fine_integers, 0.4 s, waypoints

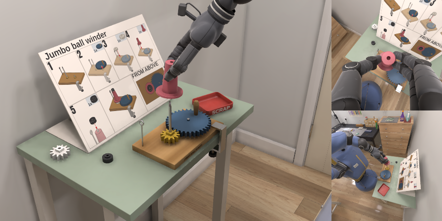R 587 42 236, 48 33 -81, 56 -83 -1, 27, tips 0 -24 177, 15 25 178, -15 25 178. Base. Camera -44 681 651, 62 -60 -51, -70 -71 -1
58737,4249,23597,-26977,-8295,-8741,2651,0,-2398,17667,1517,2472,17783,-1517,2535,17789,0,0,0

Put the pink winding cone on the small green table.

66397,-9409,25245,-26965,-8304,-8775,1225,0,-1287,17297,1517,1688,17537,-1517,1752,17571,0,9,7
